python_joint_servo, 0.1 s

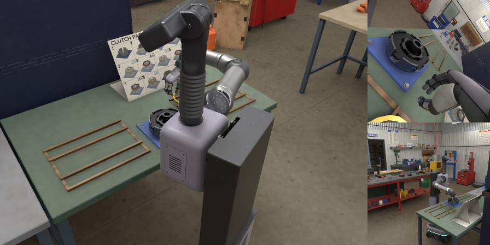R joints 127 89 46 75 -50 -82 -89, 398 -441 92, 0 1 -100, 34 94 0, 15, tips 13 27 103, 20 54 104, 5 55 104, -8 34 54. Torso joints 778. Base. Camera -307 620 928, 41 -67 -62, -84 -54 2
arm.servo_j([2.217, 1.550, 0.803, 1.316, -0.875, -1.423, -1.557])
arm.gripper.move(0.015)
arm.move_thumb(0.013, 0.027, 0.103)
arm.move_index(0.020, 0.054, 0.104)
arm.move_middle(0.005, 0.055, 0.104)
arm.move_ring(-0.008, 0.034, 0.054)
torso.move(0.778)
base.move(0.000, 0.000, 0.000)

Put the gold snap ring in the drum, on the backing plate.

arm.servo_j([2.059, 1.380, 0.729, 1.035, -0.655, -1.403, -1.787])
arm.gripper.move(0.012)
arm.move_thumb(0.013, 0.027, 0.104)
arm.move_index(0.020, 0.054, 0.105)
